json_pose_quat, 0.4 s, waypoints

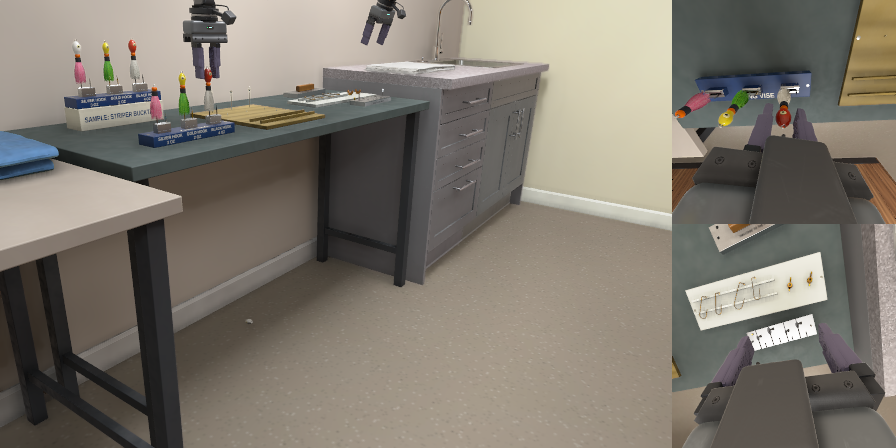R 257 -450 1043, 34 0 -94, 0 -100 0, 94. L 180 406 972, 0 0 -100, -19 -98 0, 31. Base. Camera -908 1319 1099, 56 -75 -35, -80 -60 3
{"right": {"position": [0.257, -0.450, 1.043], "rotation": [0.000, -0.985, 0.002, -0.174], "gripper": 0.094}, "left": {"position": [0.180, 0.406, 0.972], "rotation": [0.001, 0.995, -0.097, -0.002], "gripper": 0.031}, "base": [0.000, 0.000, 0.000]}

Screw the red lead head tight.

{"right": {"position": [0.256, -0.450, 1.043]}, "left": {"position": [0.180, 0.406, 0.973], "rotation": [0.001, 0.939, 0.345, -0.002]}}
